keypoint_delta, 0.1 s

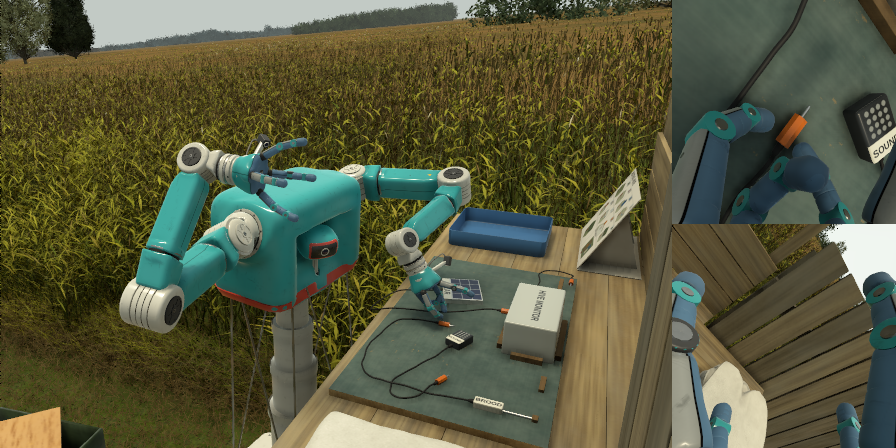R -75 286 1069, 94 7 -33, -32 -18 -93, 126, tips 0 -73 123, 72 0 123, 0 72 123, -72 0 123. L 276 730 1380, 49 84 -23, 76 -54 -35, 67, tips 0 98 106, 18 0 123, 0 17 79, -18 0 123. Base. Camera 783, 0 33 94, 100 0 0

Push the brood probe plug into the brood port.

R500500500 L499506494502498496495503501t500500500i500500500m500500500r500500500 B500500500
